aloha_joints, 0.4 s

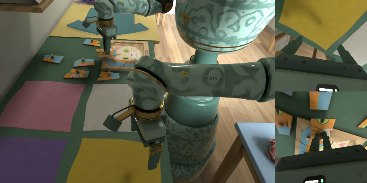R joints 10 4 -8 95 141 125 133, 391 -223 821, 0 0 -100, 19 -98 0, 12. L joints 32 46 -42 87 84 -102 57, 438 351 864, -1 0 -100, 0 -100 0, 110. Torso joints 430. Base. Camera 581 631 1307, -30 -70 -65, -94 35 5
[0.563, 0.802, -0.741, 1.516, 1.470, -1.780, 0.997, 1.00, 0.167, 0.073, -0.132, 1.660, 2.457, 2.186, 2.318, 0.11, 0.430, 0.000, 0.000, 0.000]

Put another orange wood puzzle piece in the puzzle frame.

[0.563, 0.803, -0.741, 1.518, 1.471, -1.782, 0.999, 1.00, -0.010, 0.102, -0.140, 1.848, 2.452, 2.205, 2.331, 0.07, 0.430, 0.000, 0.000, 0.000]
